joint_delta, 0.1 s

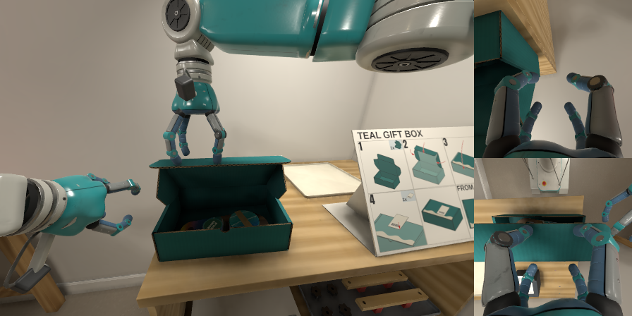R joints 87 10 -62 60 86 -99 22, 471 35 239, -11 0 -99, 71 70 -7, 82, tips 0 -48 123, 48 0 123, 0 48 123, -48 0 123. L joints 36 52 -62 131 1 -79 25, 454 204 146, 81 -6 -58, -29 83 -48, 59, tips 0 37 123, 37 0 124, 0 -36 123, -37 0 123. Torso joints 557. Base. Camera 169 -9 342, 93 -9 -35, -10 -100 0

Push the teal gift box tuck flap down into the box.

R500500500500500500500501t500500500i500500500m500501500r500500499 L584578506392744640359501t500500500i500500500m500500500r500500500 B500500500
